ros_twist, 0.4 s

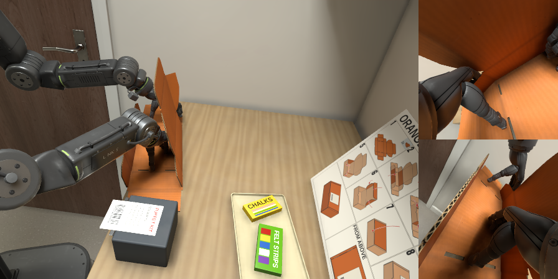R 522 28 863, 15 -4 -99, 39 92 2, 75, tips 17 -9 102, 18 89 104, 3 68 104, -11 90 102, -23 87 86. L 557 204 885, 9 -1 -100, -99 -5 -9, 81, tips 12 10 103, 13 -91 103, 3 -90 106, -11 -90 102, -24 -88 86. Base. Camera 482 -646 1442, 21 77 -60, 97 -21 7

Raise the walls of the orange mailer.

right_twist: {linear: {x: 0.000, y: 0.000, z: 0.000}, angular: {x: 0.00, y: 0.00, z: 0.00}}
right_gripper: {position: 0.081}
right_thumb: {thumb_x: -0.007, thumb_y: 0.002, thumb_z: -0.001}
right_index: {index_x: 0.000, index_y: 0.000, index_z: 0.000}
right_middle: {middle_x: 0.000, middle_y: 0.037, middle_z: -0.009}
right_ring: {ring_x: 0.000, ring_y: 0.000, ring_z: 0.000}
right_little: {little_x: 0.000, little_y: 0.000, little_z: 0.000}
left_twist: {linear: {x: -0.002, y: 0.004, z: 0.007}, angular: {x: 0.00, y: -0.02, z: 0.00}}
left_gripper: {position: 0.073}
left_thumb: {thumb_x: 0.000, thumb_y: 0.000, thumb_z: 0.000}
left_index: {index_x: 0.004, index_y: 0.005, index_z: 0.002}
left_middle: {middle_x: 0.000, middle_y: 0.000, middle_z: 0.000}
left_ring: {ring_x: 0.000, ring_y: 0.000, ring_z: 0.000}
left_little: {little_x: 0.000, little_y: 0.000, little_z: 0.000}
cmd_vel: {linear: {x: 0.000, y: 0.000}, angular: {z: 0.000}}
